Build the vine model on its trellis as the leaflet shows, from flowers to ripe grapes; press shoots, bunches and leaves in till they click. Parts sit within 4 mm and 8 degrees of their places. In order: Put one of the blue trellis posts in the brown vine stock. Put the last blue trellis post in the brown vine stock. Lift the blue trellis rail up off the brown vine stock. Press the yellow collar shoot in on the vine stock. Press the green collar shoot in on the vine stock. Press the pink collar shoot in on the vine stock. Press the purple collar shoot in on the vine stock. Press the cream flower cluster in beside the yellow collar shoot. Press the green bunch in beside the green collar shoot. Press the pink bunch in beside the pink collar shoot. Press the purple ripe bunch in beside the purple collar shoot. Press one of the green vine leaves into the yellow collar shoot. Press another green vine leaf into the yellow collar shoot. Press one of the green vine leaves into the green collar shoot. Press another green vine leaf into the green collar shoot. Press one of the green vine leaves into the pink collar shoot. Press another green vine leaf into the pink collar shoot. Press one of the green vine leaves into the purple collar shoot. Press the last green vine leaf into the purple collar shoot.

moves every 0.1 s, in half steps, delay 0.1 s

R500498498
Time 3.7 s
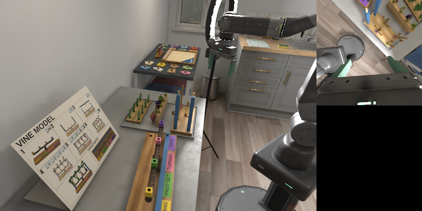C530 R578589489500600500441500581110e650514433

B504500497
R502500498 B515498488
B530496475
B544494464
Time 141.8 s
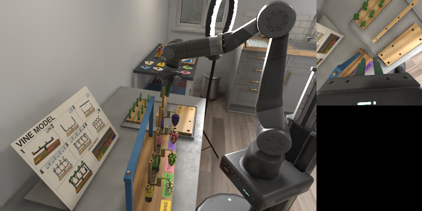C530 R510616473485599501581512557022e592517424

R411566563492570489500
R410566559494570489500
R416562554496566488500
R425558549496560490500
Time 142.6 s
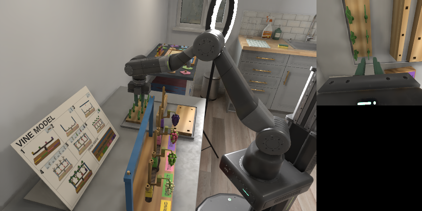C530 R481643494500600499598500479022e550545444

hold
R502502500
hold
hold
hold
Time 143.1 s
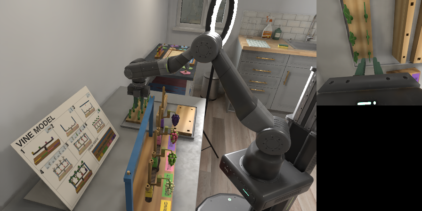C530 R480646494500600500598500478022e548547445

hold
R504496497
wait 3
R502510498
R502522498
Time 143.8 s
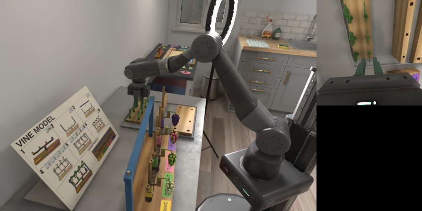C530 R480646494500600500598500478022e548547445

R502536498
R502542498
R502534498
R502520500
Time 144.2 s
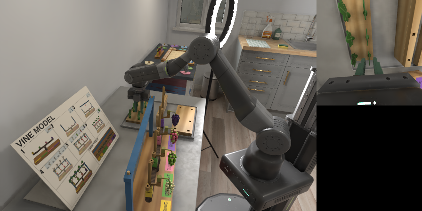C530 R480653494500600500598500478022e546549446

R504508499
R504502499
hold
R502498500500502500478
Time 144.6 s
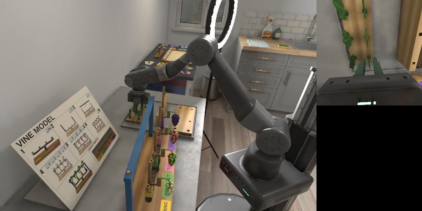C530 R480656494500600500598500478022e545550446

hold
hold
hold
hold
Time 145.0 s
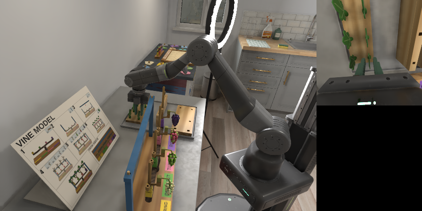C530 R480656494500600500597500477022e545550446

hold
hold
hold
R502486498
R502468498
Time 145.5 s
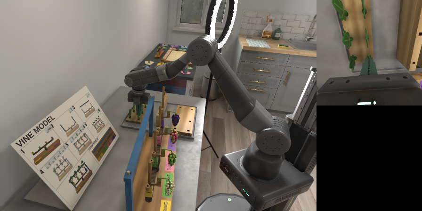C530 R480656494500600500597500477002e545550446

R503442493
R503422483500498500500
R502406453
R504400422
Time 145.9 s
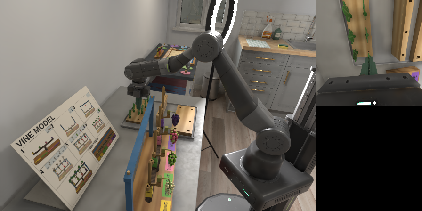C530 R480643491500600500598500478002e549545444

R504402402500498500500
R505406396
R505410394500498498500
R505410394500498498500
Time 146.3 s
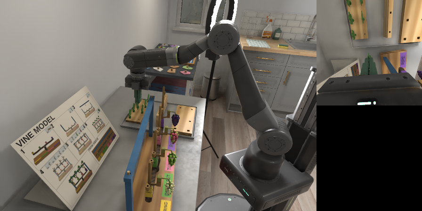C530 R481620468500600500598500479002e560532429

R505410394
R507408393498498500500
R507410393
R507414392500496500500
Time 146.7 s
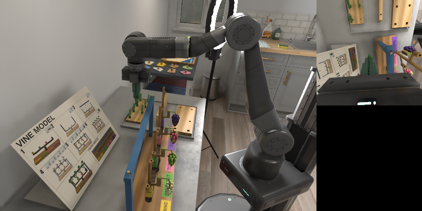C530 R482601445500600500598500480002e569526418

R510422385
R517432380
R522444375498498500500
R528458372498496500500
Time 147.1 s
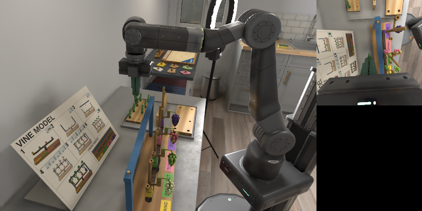C530 R484587420500600501598500482002e576522410

R533474369
R537490366
R541504368498498500500
R544516371498496500500
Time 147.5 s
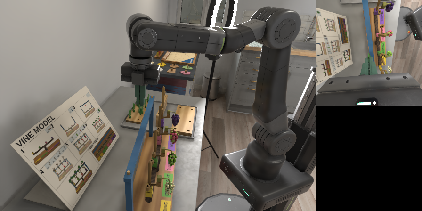C530 R491584392500600501599500484002e584520402

R546526373
R549532375500498498500
R549532375500496500500
R545532379498496500500
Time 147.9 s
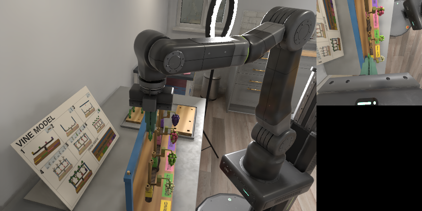C530 R501590365500600501599500487002e588520395

R537534393
R524536411
R495544444498498500500
R471548474
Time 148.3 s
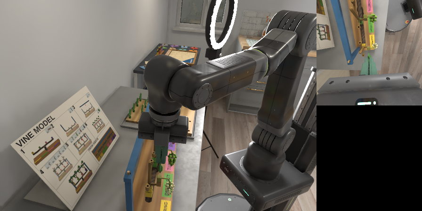C530 R505598345500600500599500488002e586522387

R467540495
R476524502
R490510504
hold
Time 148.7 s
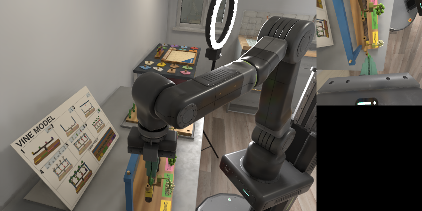C530 R500605345500600500599500488002e581524385

hold
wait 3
R501498504
hold
R501500504
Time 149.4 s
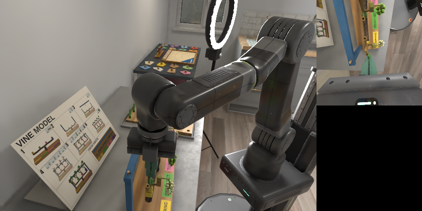C530 R500605345500600500599500488002e581524385

hold
hold
hold
R494500503
R490502504
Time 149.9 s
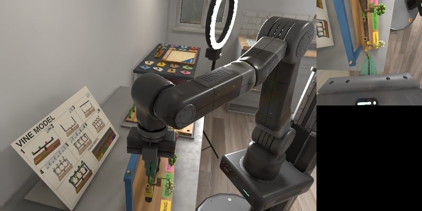C530 R500605345500600500599500488002e581524385

R492504503
R498502502
R502502502
R502504502
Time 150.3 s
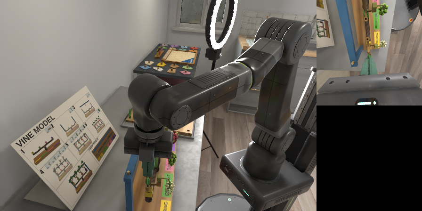C530 R498606346500600500599500488002e580525384

R502508500
R502508500
R502504502
hold
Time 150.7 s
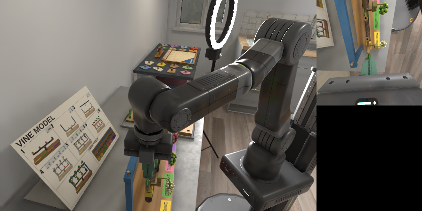C530 R498607345500600500599500488002e579525384

hold
hold
R500508502
R502514502
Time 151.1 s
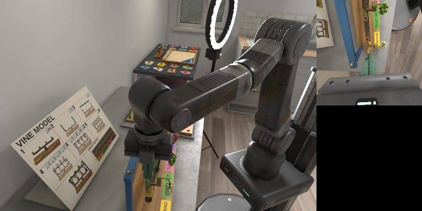C530 R498608346500600500599500488002e579525384

R502512502
hold
hold
R502500502
R502498502
R502496502
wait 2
R502500502
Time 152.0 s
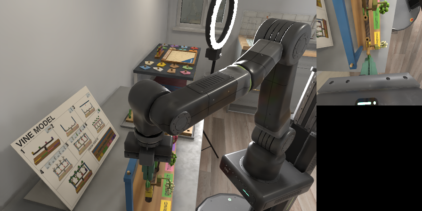C530 R498609345500600500599500488002e579525384

R502502502500500500520
hold
hold
hold
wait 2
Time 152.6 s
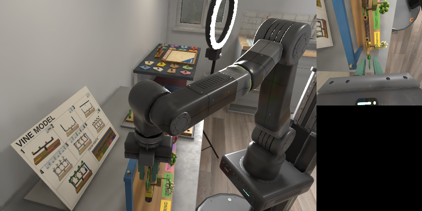C530 R498609346500600500599500488022e579525384

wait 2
R500482502
R501460504
R500436512
R496426527
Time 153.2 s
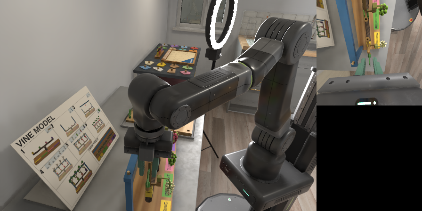C530 R498604346500600500599500488022e580525385

R486446565500502500500
R476476603
R470496628502502500500
R470500637502502500500
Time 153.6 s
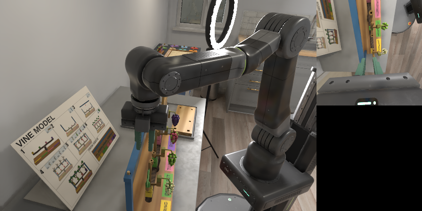C530 R493595365500600500599500487022e581522393

R468502639500504500500
R468504641
R470506641
R472508640502502502500
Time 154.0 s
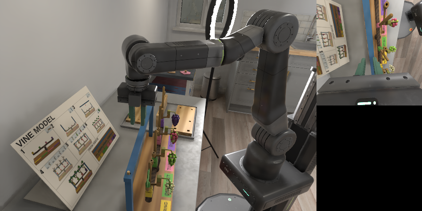C530 R486596395500600499599500485022e578522402

R476514640502504502500
R480520641
R484528640502502500500
R488534638502502500500
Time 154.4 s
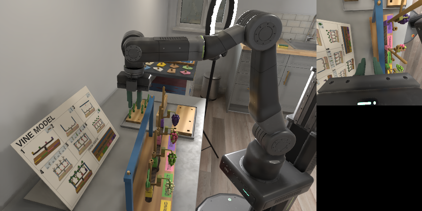C530 R482599421500600500599500484022e574524409

R494540635500502500500
R497546634500504500500
R503552631
R507558629502502502500
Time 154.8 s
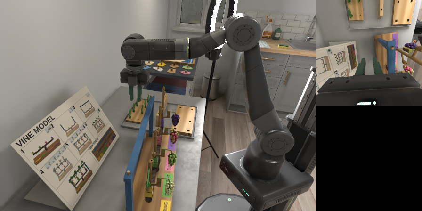C530 R481610454500600499598499481022e564529422

R509560628502502502500
R511562628
R510562626502502500500
R510562624
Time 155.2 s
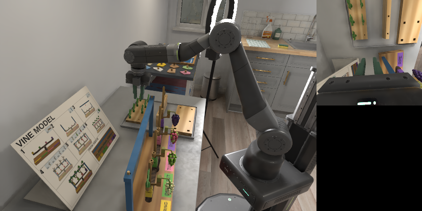C530 R482622478500600499598500480022e559534432

R510560624502502502500
R509562620500504502500
R509564594
R506564564
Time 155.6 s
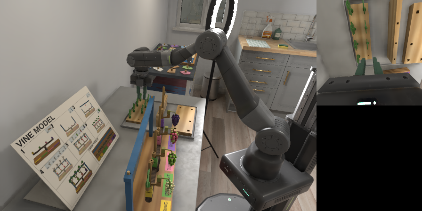C530 R484638506500600499598500478022e551547450

R503550532
R502534512
R502516502502500500500
hold
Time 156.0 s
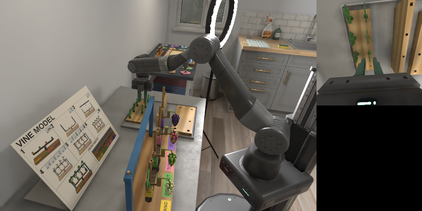C530 R484646510500600500598500478022e548551454

hold
hold
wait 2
R503496495
hold
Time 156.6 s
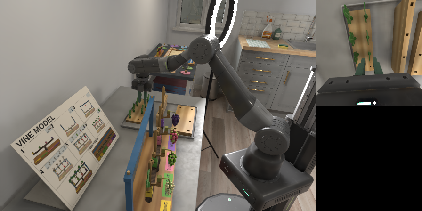C530 R484646510500600500598500478022e548551454

hold
hold
R502510500
R502522498
R502536498
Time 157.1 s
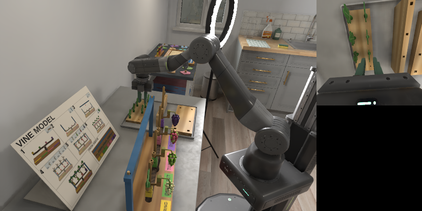C530 R484648510500600500598500478022e548551454

R502542498
R502536500
R502522500
hold
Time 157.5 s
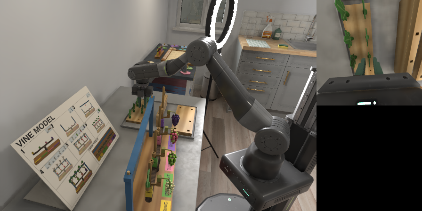C530 R484656510500600500598500478022e546554455

hold
R504498499500500500478
hold
hold
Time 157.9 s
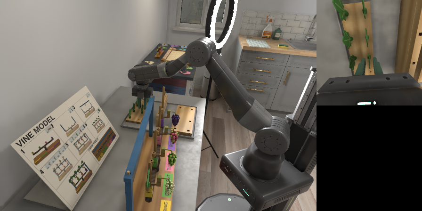C530 R484656510500600500598500478022e546554455

hold
R502498498
hold
hold
hold
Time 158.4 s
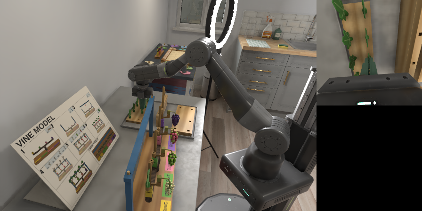C530 R484656510500600500598500478002e546554455

R502486500
R502468498
R503442491
R501424480
R500418447
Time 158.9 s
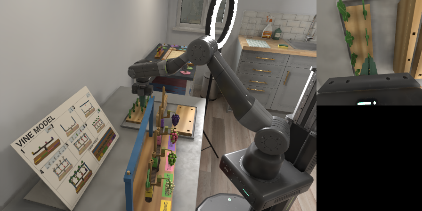C530 R484648509500600500598500478002e549550453

R498420411
R496424387500498500500
R495430379
R495434379498498500500
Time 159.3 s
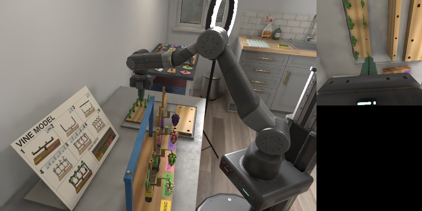C530 R483632490500600501598500479002e555538439

R497436379498496500500
R497436379
R496434377
R496434377500498500500
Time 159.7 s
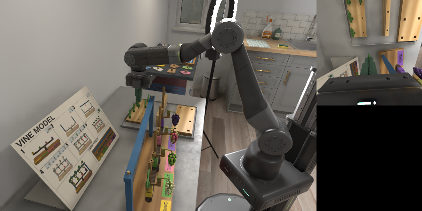C530 R482620467500600500598500480002e561532429

R497434379
R497434379
R497434379498498498500
R500436376498496498500
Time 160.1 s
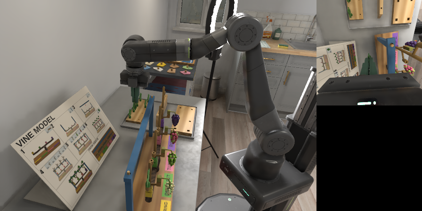C530 R480604438500600501598500481002e569526415

R506442375
R516446374500498500500
R526454372500496500500
R538460372
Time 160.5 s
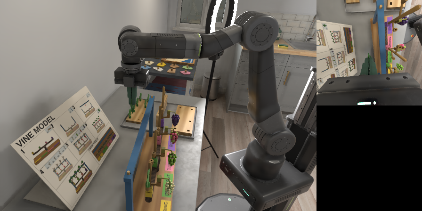C530 R482593412500600501599500484002e575523406

R549470375498498500500
R559480379498498500500
R566488382498498500500
R573496389498498500500
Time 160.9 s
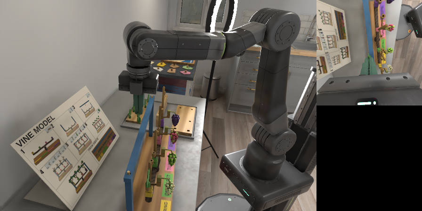C530 R490587388500600500599500485002e582521401

R574502397500498500500
R565510414500498500500
R546518434
R510532462498498498500
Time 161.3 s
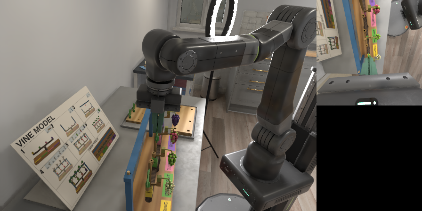C530 R505588366499600501599501487002e592518397

R479542483
R469538497
R478524502
R490510504
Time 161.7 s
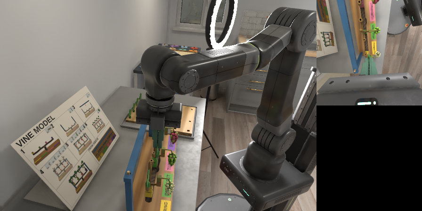C530 R503595361501600500599499488002e588520394

hold
hold
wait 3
R503498504
hold
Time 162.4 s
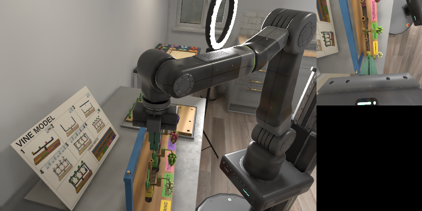C530 R502597361500600500599500488002e587520393

hold
hold
R494502503
R490504504
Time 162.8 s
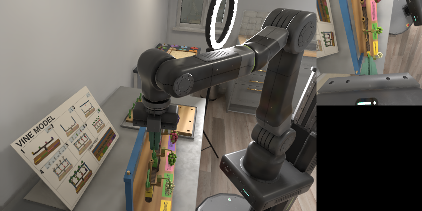C530 R501597361500600500599500488002e586520393

R492504501
R498504500
R502504500
R502504502
